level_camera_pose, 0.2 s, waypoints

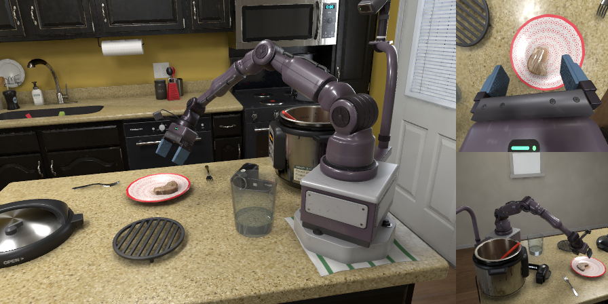R -202 379 1003, -49 78 -40, -64 0 77, 94. Camera 1420, -1 35 94, 100 4 0
R449595501451578460436500577094

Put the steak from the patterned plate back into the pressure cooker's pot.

R448599500453579460436501577060
